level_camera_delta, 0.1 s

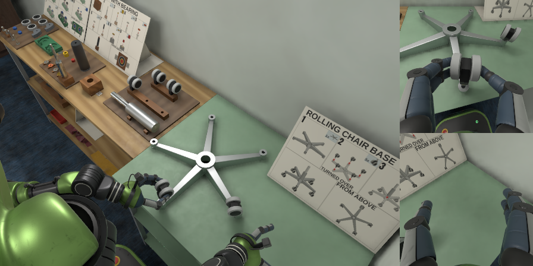R 202 889 281, 81 57 12, 15 0 -99, 126, tips 0 -75 146, 12 74 147, -12 74 147. L -135 925 496, 72 54 42, 51 -1 -86, 43, tips 0 29 144, 12 -31 146, -12 -31 146. Base. Camera 1033, -1 78 62, 100 1 0

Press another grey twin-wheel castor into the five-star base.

Ri500500500m500500500 L497510499500500501485t500474491i500523493m500523493 B500500500
